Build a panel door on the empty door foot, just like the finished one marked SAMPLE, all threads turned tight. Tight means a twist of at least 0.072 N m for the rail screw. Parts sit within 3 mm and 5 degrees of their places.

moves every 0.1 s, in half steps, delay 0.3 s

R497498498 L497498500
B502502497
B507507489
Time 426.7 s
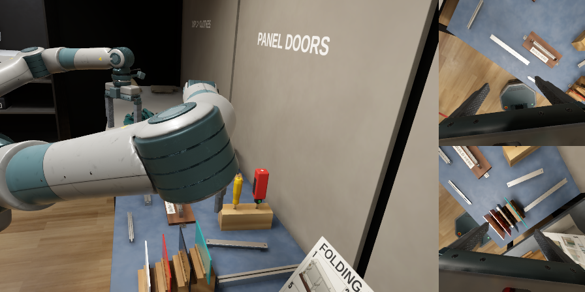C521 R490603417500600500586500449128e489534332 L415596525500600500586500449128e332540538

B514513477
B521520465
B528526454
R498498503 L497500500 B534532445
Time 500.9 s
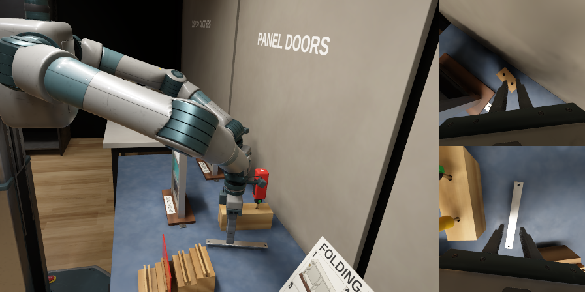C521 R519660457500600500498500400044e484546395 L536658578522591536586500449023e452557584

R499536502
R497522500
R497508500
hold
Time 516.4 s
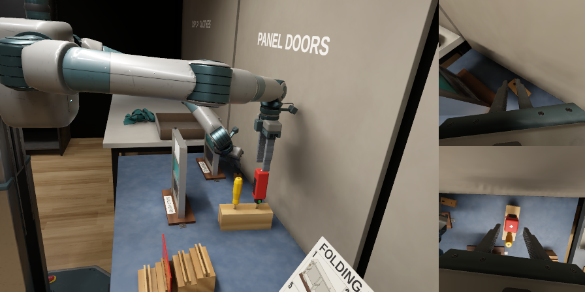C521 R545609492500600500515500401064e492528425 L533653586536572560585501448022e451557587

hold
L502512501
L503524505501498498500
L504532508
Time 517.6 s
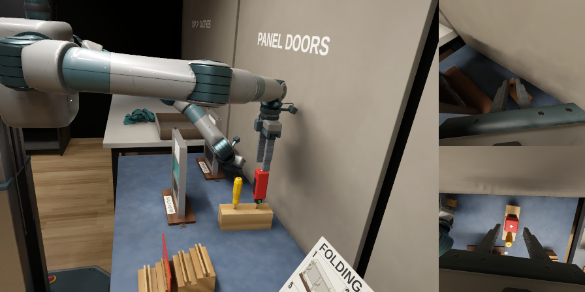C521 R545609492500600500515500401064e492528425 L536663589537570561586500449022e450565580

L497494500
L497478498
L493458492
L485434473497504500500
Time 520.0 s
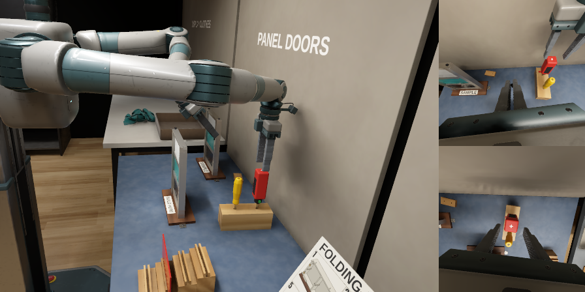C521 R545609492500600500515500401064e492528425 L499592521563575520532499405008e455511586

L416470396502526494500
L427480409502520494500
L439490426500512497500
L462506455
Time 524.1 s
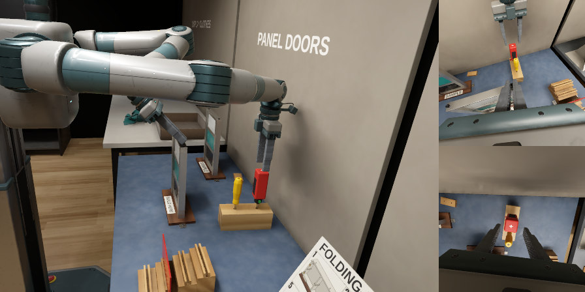C521 R545609491500600500515500401064e492528425 L476590492570571506509500400008e461512558

L503490500
hold
hold
hold
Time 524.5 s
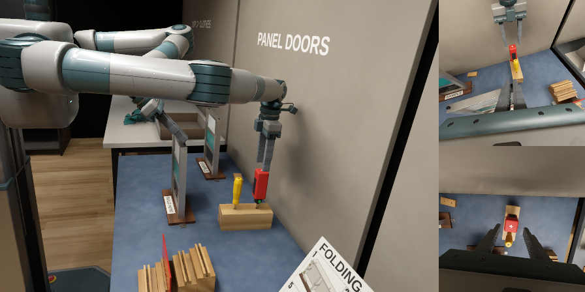C521 R545609491500600500515500401064e492528425 L477588491570571506509500400008e461510559

L495500503
L492502504
L491506505
L492508504
L494508501
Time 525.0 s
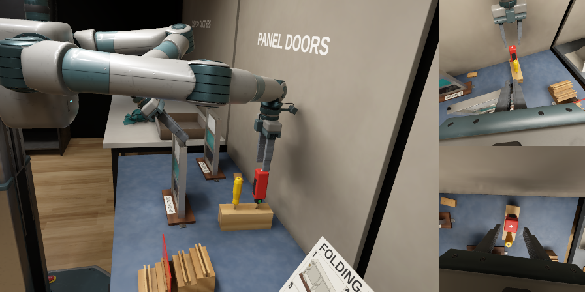C521 R545609491500600500515500401064e492528425 L477588491570571506509500400008e461510559

L497508500
L497508500
hold
L496506502
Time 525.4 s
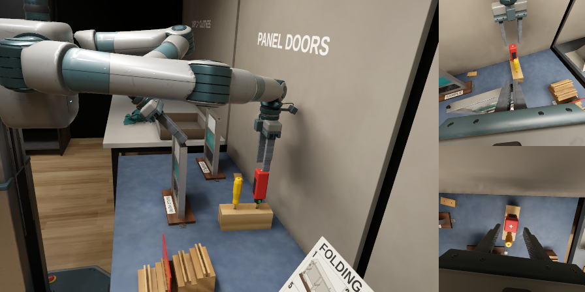C521 R545609491500600500515500401064e492528425 L476589492570571506509500400008e461511559

L496508502
L496512502
L499510502
hold
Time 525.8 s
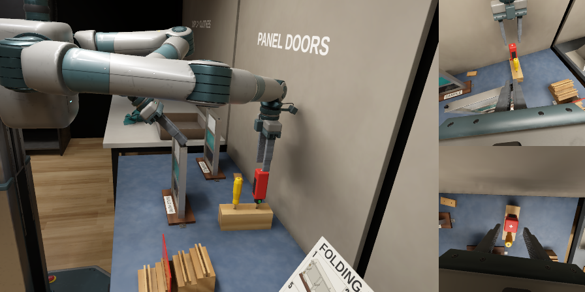C521 R545609491500600500515500401064e492528425 L476591492570571506509500400008e461513558

hold
L496498502
hold
hold
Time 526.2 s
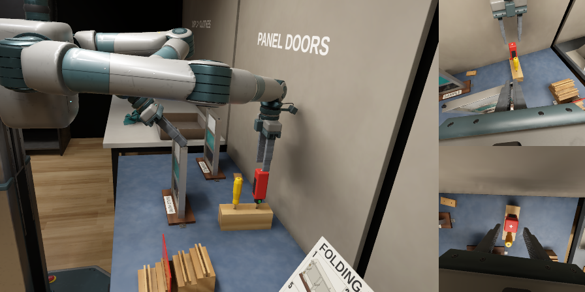C521 R545608491500600500515500401064e492528425 L476593492571571506509500400008e462514558

L499498502
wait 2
R499506504
R501520506498500499500
R499548507
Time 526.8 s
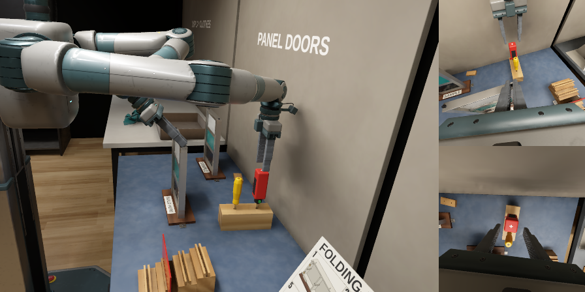C521 R545609491500600500515500401064e492528425 L476593492570571506509500400008e462513558

R498572503
R496584502
R497580500
R497564500500500500500
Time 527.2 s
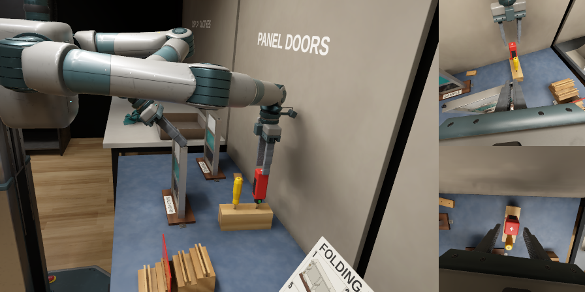C521 R545614492500600500515500401064e492530427 L476593492570571506509500400008e462513558

R497546500
R497524500
hold
hold
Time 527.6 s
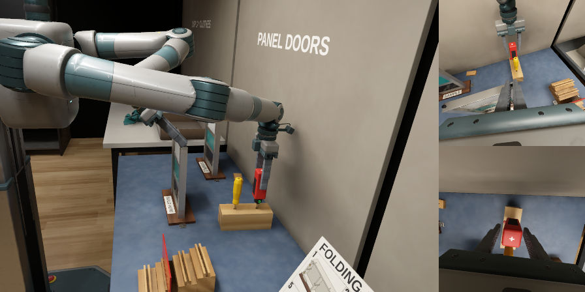C521 R545629492499600499515500401064e492540429 L476593492570571506509500400008e462513558

R496498502500500500460 L496498502501500498515
R496498502500500500460
R496498502500500500460
R497498500500500500490
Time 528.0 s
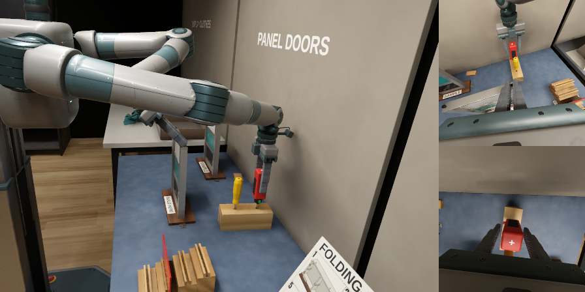C521 R545630492500600500515500401064e492541429 L476593492570571506509500400008e462513558

R497494500500500500490 L499494502
R497472500500500500490 L499478502
R497448500 L498462503499500502500
R498420503 L491458518499500504500
R496408502 L485464539499500512500
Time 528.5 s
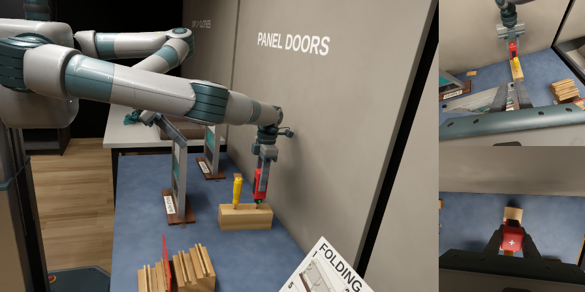C521 R545630492499600500515500401042e492540429 L476592492571570507509500400023e462513558

R495410503 L476474573498500522500
R489418507 L469484600496500530540
R472420519498498499500 L464492617497500536540
R452414528500496497500 L459496620499500540524
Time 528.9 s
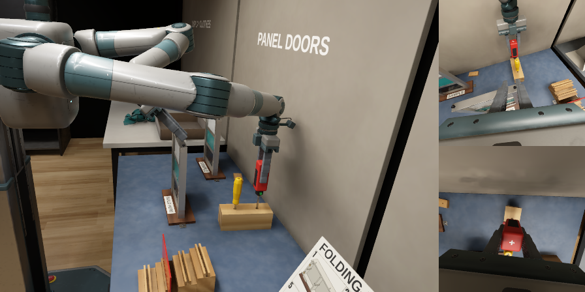C521 R545619492500600500515500401042e492535428 L476586494569572506509500400023e460508562

R433406536 L456500621499498543500
R422404535502496497500 L453502621499498543500
R417404531502496497500e496442489 L453506621497498539500
R413406526502496497500e494440488 L453508621498500534500
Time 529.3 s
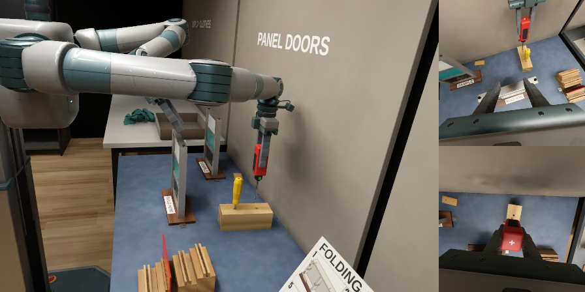C521 R540603495501600499516499401042e492524424 L469585516550587505509501400064e449503595

R410408518501496498500 L453512618498500532500
R407410505500496500500 L453514618499500527500e399516609
R403412490502496501500 L451518617498498522500e394524602
R402414479500494503500 L452518615499500517500e390524594
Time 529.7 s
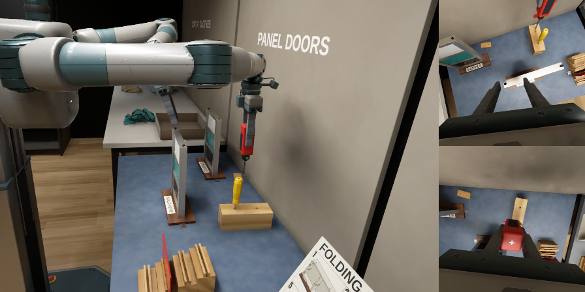C521 R528589500503600501518500402042e492516422 L462586535530595504509501400064e437504614

R400416472 L451520614499500514500e385532588
R400418469499496504500 L449522613499500514500e383532578
R397420472499496504500 L449524613498498516500e384534566
R397422475498496506500 L450524608499498517500e390526556
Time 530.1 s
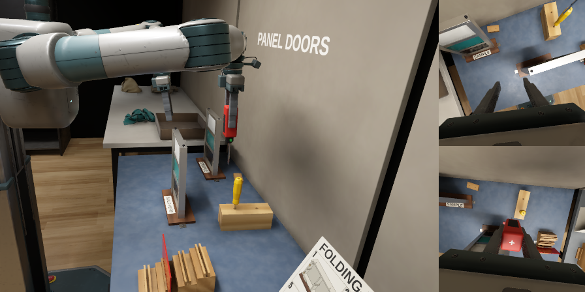C521 R512574500504600501521501402042e489506416 L454589556516599502509501400064e417508633

R396422480498496506500 L457520591500500516500
R398426481498496506500 L467514568500500513500
R410440485 L482506536
R427462486499496502500
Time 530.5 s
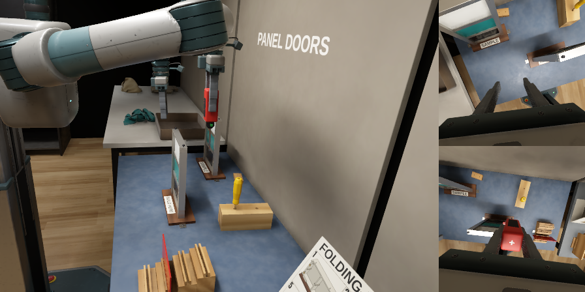C521 R494560495502600501524500403042e486497410 L445593576507600500509499400064e395513646

R453490491e496486499 L497500500502500501500
R478510495
R491512498 L498498499
R498506499
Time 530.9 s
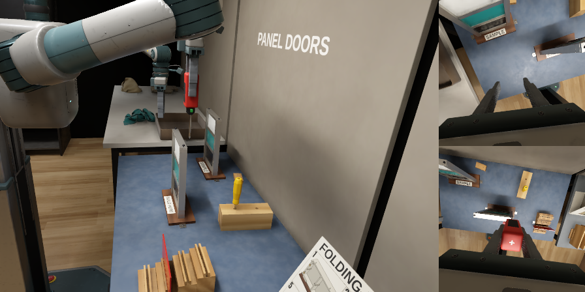C521 R478549492501600500526500403042e483490408 L440595585501600499509499400064e386515650

hold
hold
hold
hold
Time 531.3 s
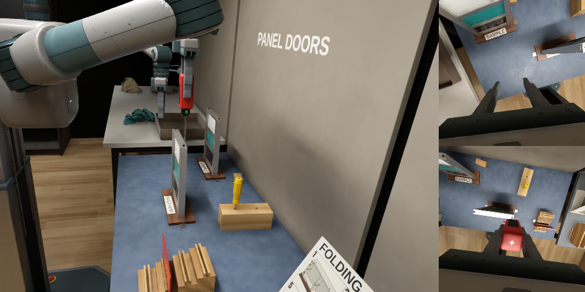C521 R475551492500600500526500404042e483490408 L441595585501600500509500400064e386515650

L500498497
hold
hold
hold
hold
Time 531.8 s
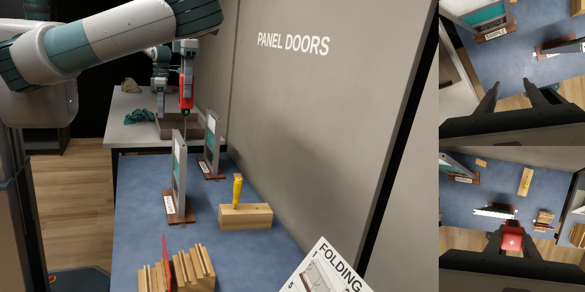C521 R475551492500600500526500404042e483490408 L441595585501600500509500400064e386515650

hold
R497498495 L499498494
R498498493
hold
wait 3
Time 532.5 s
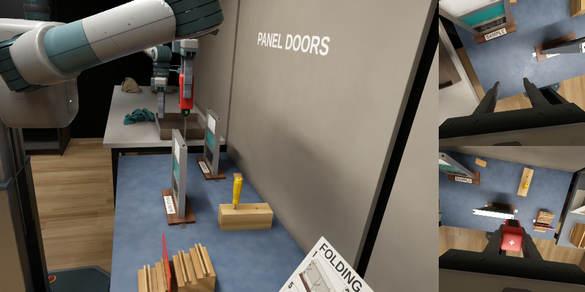C521 R475551492500600500526500404042e483490408 L441595585501600500509500400064e387515650

R497504498
R494516495502500501500
R494524495
R495526493
R498522496
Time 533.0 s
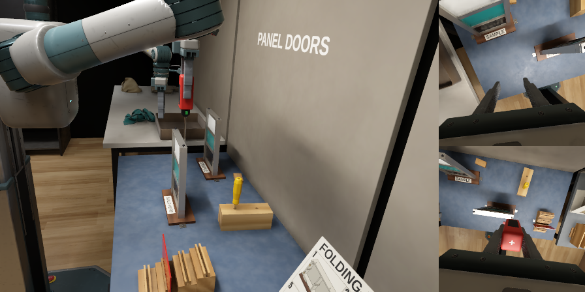C521 R475552492500600500526500404042e483490408 L441595585501600500509500400064e387515650

R497518498
R497518498
R498516496
R500512497
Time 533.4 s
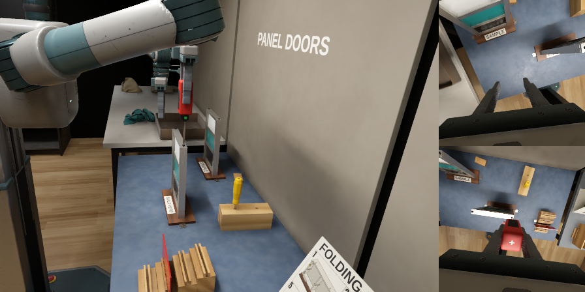C521 R475556491500600501526501404042e484493407 L441595585501600500509500400064e387515650

hold
hold
R498510496
hold
